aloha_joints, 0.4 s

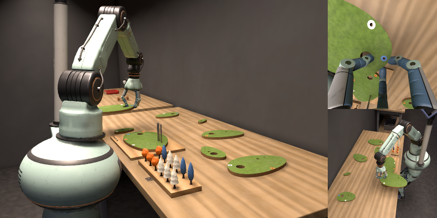R joints -54 38 84 1 56 67, 310 473 123, -9 3 -100, 97 -24 -9, 30, tips 0 -30 147, 18 13 144, -14 9 143. Torso joints 305. Base. Camera -152 -1023 397, 39 90 -19, 92 -40 -4
[-0.945, 0.670, 1.467, 0.010, 0.975, 1.178, 0.21, 0.000, -0.030, 0.147, 0.018, 0.013, 0.144, -0.014, 0.009, 0.143, 0.305, 0.000, 0.000, 0.000]

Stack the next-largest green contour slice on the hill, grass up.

[-0.907, 0.591, 1.615, -0.023, 0.957, 0.622, 0.10, 0.000, -0.011, 0.139, 0.017, -0.001, 0.141, -0.015, 0.000, 0.141, 0.305, 0.000, 0.000, 0.000]
